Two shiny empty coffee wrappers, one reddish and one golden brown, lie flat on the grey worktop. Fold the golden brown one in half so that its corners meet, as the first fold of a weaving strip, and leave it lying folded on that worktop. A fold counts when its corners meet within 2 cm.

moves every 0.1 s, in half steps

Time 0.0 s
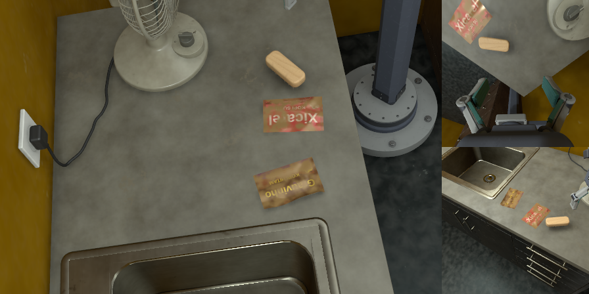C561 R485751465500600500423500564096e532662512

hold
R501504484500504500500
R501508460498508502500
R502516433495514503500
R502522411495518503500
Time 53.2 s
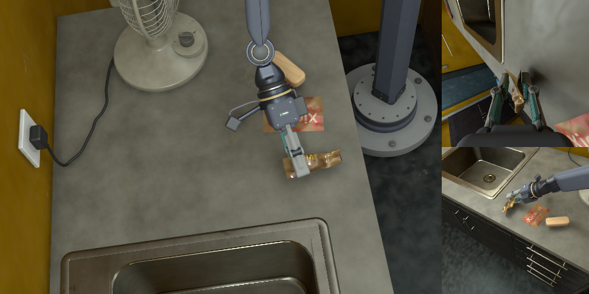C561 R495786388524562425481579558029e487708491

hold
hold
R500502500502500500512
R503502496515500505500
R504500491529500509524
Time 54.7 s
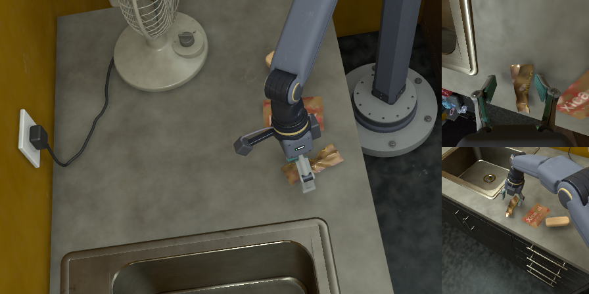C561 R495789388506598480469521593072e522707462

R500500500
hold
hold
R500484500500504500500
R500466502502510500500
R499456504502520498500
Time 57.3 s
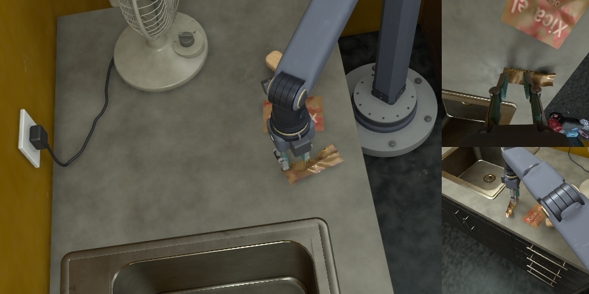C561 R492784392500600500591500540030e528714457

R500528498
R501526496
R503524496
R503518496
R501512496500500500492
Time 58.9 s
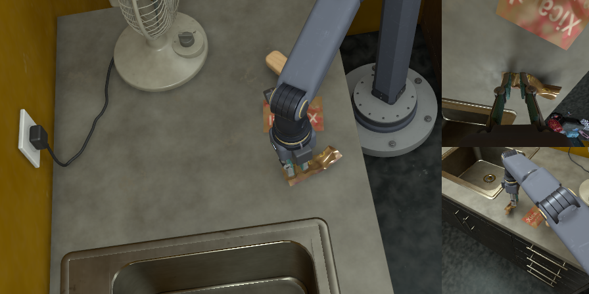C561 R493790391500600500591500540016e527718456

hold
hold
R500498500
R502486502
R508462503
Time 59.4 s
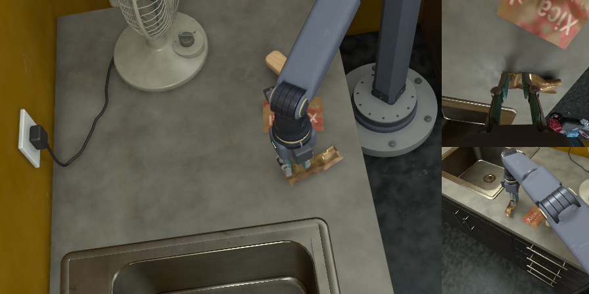C561 R493788391500600500591500540025e528717456

R519452509500500500504
R533458518
R543472522
R548484525
R539492521
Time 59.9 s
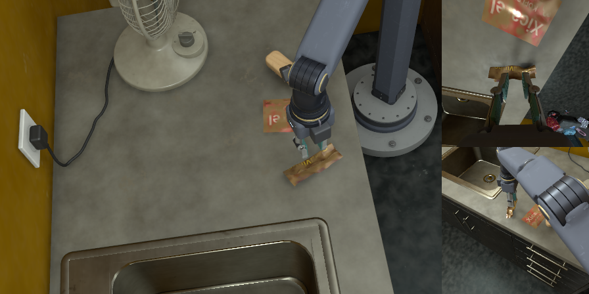C561 R502778396500600499591500540028e537702460

R519498509
R504500503
hold
hold
hold
hold
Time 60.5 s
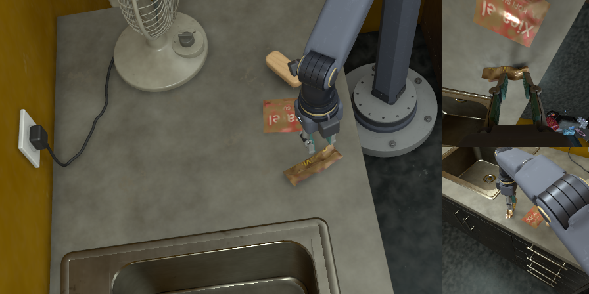C561 R505778398500600500591500540029e538700461

R502514502500484500500
R503526505500472500500
R502530502500480500500
R500528500
R502526500
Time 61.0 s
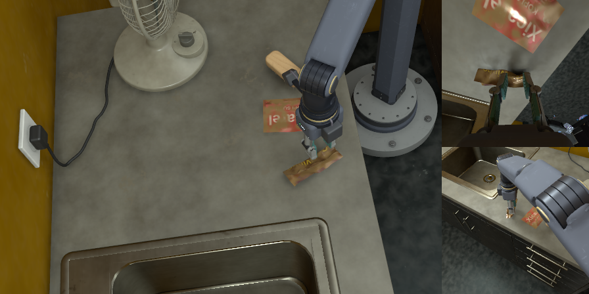C561 R505785398500600500585500553029e538701460

R504524501
R504522499
R502520498
R502516500
R502512500500500500492
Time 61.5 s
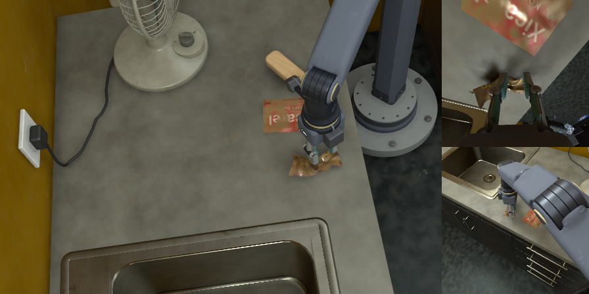C561 R506790398500600500585500553029e538704459

R502510500
R500506502
hold
R502506502502500500504
R502506502502500500490
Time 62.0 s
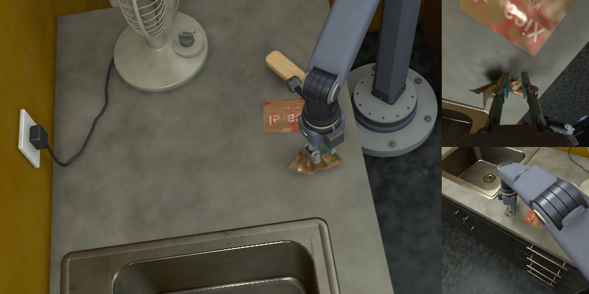C561 R506790398500600500585500553022e538704459

R500506502
hold
R500506502500500500492
hold
hold
hold
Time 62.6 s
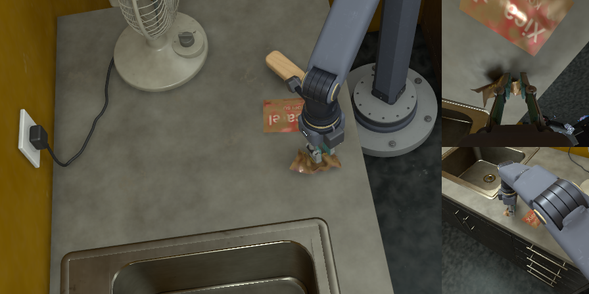C561 R506790398500600499585500553015e538703459

hold
R500504502502500500505
R500498500
R502492500500500500512
R500492498500500500500
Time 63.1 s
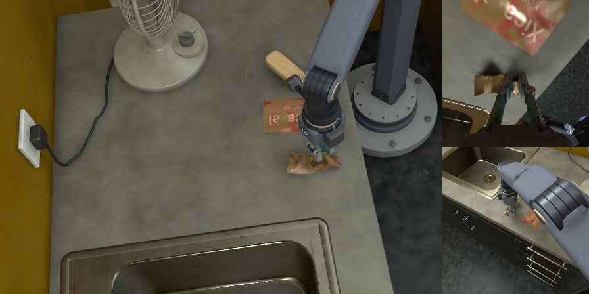C561 R506789398500600500585500553016e538703459

R500496498
hold
R500496500
R496476499500502500500
R489456496500506500504
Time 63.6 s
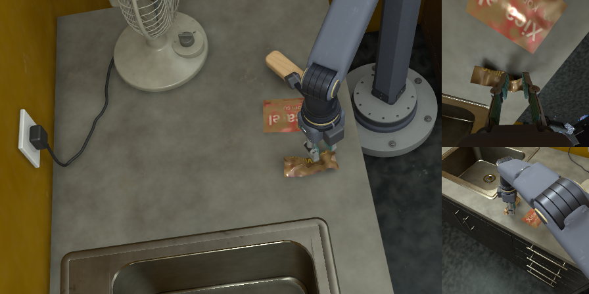C561 R505785398500600500586500552026e538702459

R475454489500506500500
R464464485500506500500
R455480482500506500500
R455492480500506500500
R472498487
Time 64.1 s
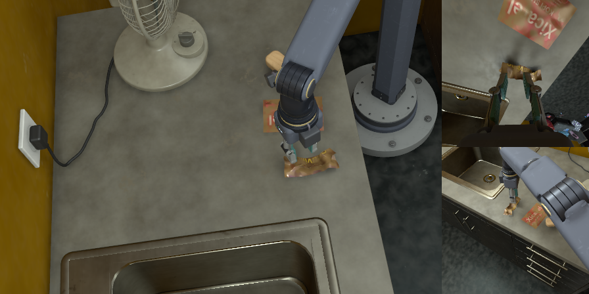C561 R495778393500600500588500547030e531708458

hold
hold
hold
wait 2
R500500502500512500500
R499502504500526500500
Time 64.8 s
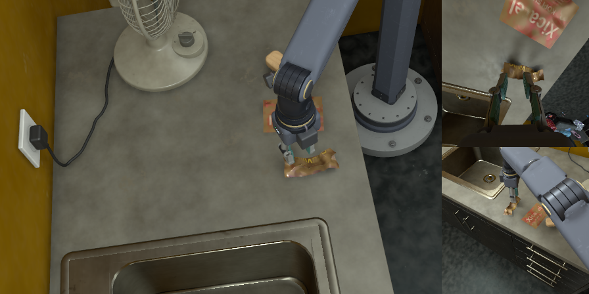C561 R495778393500600500590500543030e530709458

R499502506500530500500
R499500506500530500503
R499500506500530500500
R501502504500528500504
R501502504500528500500
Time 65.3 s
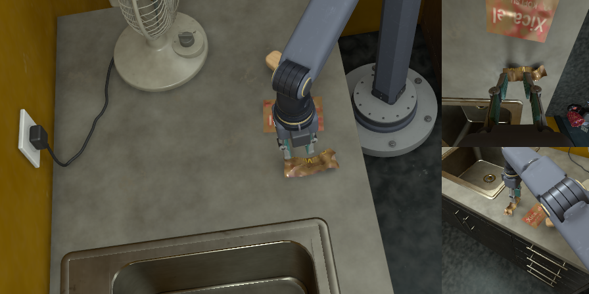C561 R494779395500600500599500516030e531708458

R499502506500528500500
R500512502500516500500
R500524498
R499528496
R497526495500500500500
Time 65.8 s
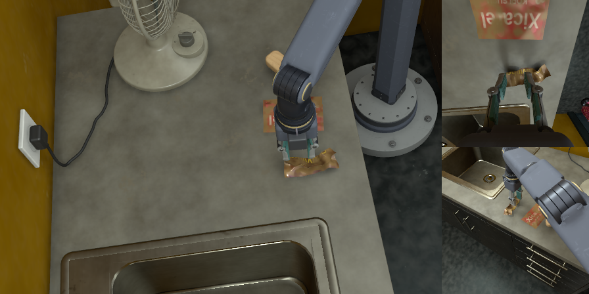C561 R494783395500600500600500503034e532710457

R499526494
R499524494
R499520496
R499516496
R499514496
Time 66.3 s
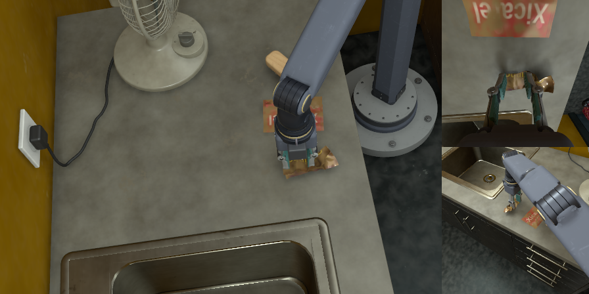C561 R494789393500600500600500503034e530714456

R500512498500500500493
R500508500
R500506502500500500490
R501506504
hold
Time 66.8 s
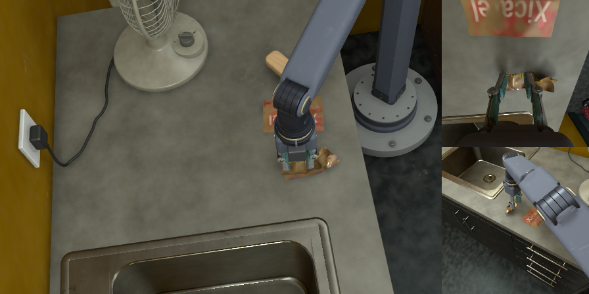C561 R494790393500600500600500503032e530714456

R500506502500500500490
R500506502500500500493
R500506502500500500490
R502506502502500500490
R502506502502500500492
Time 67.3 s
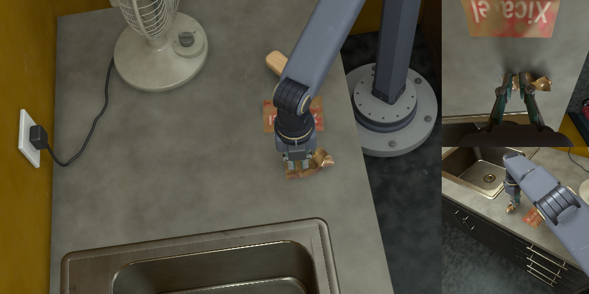C561 R494790394500600500600500503011e531714456

hold
R500506502500500500497
hold
hold
R500504500502500500505
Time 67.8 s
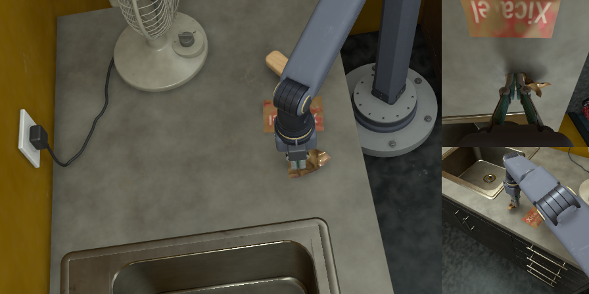C561 R494790394500600499600500503002e531714456

R500502500502500500512
R500494500
R500492498500500500524
hold
hold
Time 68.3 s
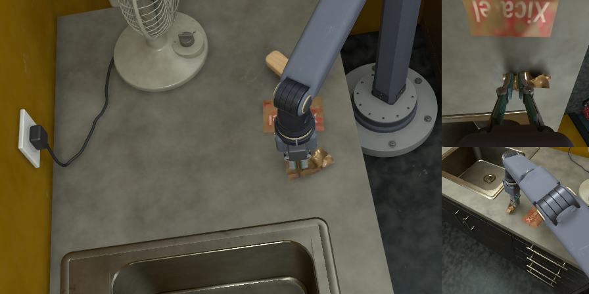C561 R494789393500600500600500503013e531714456

hold
hold
hold
R506482501500496500506
R513452504500488500500
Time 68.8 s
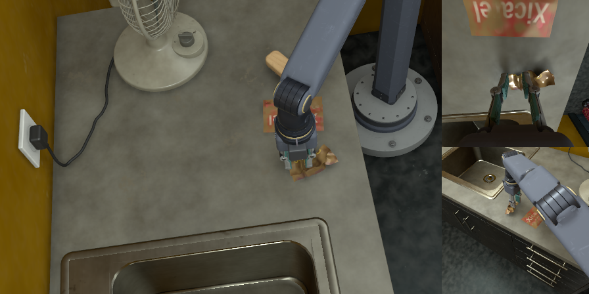C561 R494788393500600500600500504026e531713456

R529444507500482500508
R550460513500480500500e545450512
R550478513500484500500
R525492507
hold
